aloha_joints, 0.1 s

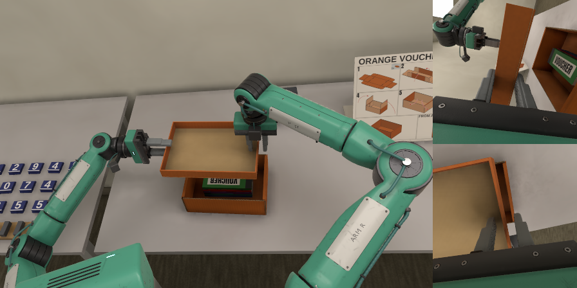R joints 119 51 -106 99 -72 94 59, 582 -302 239, 0 -1 -100, -24 -97 1, 30. L joints 63 22 -54 77 140 -63 19, 643 -45 229, -24 -97 0, 0 0 -100, 31. Torso joints 537. Base. Camera -92 -222 1070, 65 3 -76, -11 -98 -14
[1.104, 0.387, -0.945, 1.344, 2.449, -1.092, 0.323, 0.29, 2.072, 0.894, -1.857, 1.724, -1.256, 1.639, 1.033, 0.27, 0.537, 0.000, 0.000, 0.000]

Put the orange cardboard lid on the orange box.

[1.103, 0.387, -0.944, 1.345, 2.450, -1.091, 0.322, 0.22, 2.084, 0.894, -1.846, 1.718, -1.244, 1.651, 1.032, 0.36, 0.537, 0.000, 0.000, 0.000]
